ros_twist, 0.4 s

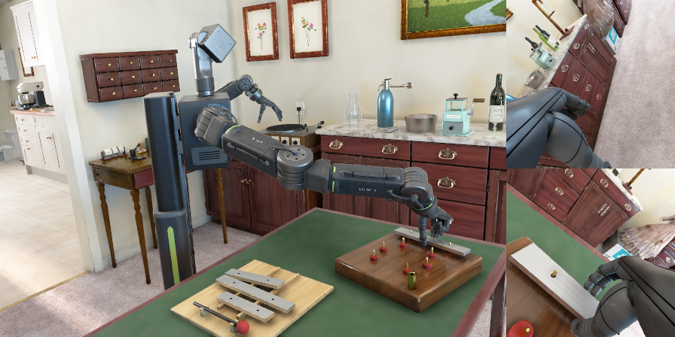R 618 -475 64, 1 0 -100, 85 53 1, 39, tips 12 13 105, 20 65 105, 6 65 105, -8 34 50, -18 33 46. L 320 453 282, 0 0 -100, -100 0 0, 81, tips 13 10 103, 18 -89 104, 3 -90 105, -11 -90 102, -24 -88 86. Base. Camera 87 -1487 568, 7 96 -25, 99 -9 -7

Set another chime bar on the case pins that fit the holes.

right_twist: {linear: {x: -0.015, y: -0.002, z: 0.060}, angular: {x: 0.00, y: 0.00, z: 0.00}}
right_gripper: {position: 0.038}
right_thumb: {thumb_x: 0.002, thumb_y: 0.002, thumb_z: 0.000}
right_index: {index_x: 0.000, index_y: 0.000, index_z: 0.000}
right_middle: {middle_x: 0.000, middle_y: 0.000, middle_z: 0.000}
right_ring: {ring_x: 0.000, ring_y: 0.003, ring_z: 0.009}
right_little: {little_x: 0.000, little_y: 0.000, little_z: 0.000}
left_twist: {linear: {x: 0.000, y: 0.000, z: 0.000}, angular: {x: 0.00, y: 0.00, z: 0.00}}
left_gripper: {position: 0.081}
left_thumb: {thumb_x: 0.000, thumb_y: 0.000, thumb_z: 0.000}
left_index: {index_x: 0.000, index_y: 0.000, index_z: 0.000}
left_middle: {middle_x: 0.000, middle_y: 0.000, middle_z: 0.000}
left_ring: {ring_x: 0.000, ring_y: 0.000, ring_z: 0.000}
left_little: {little_x: 0.000, little_y: 0.000, little_z: 0.000}
cmd_vel: {linear: {x: 0.000, y: 0.000}, angular: {z: 0.000}}
